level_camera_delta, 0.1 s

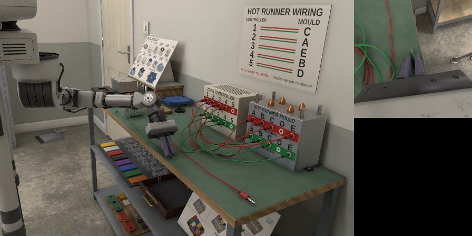R -13 489 1038, 35 71 -61, -87 0 -50, 10. Base. Camera 505, 1 32 95, 100 -3 0

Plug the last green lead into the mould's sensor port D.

R505486492500499500490 B500500500
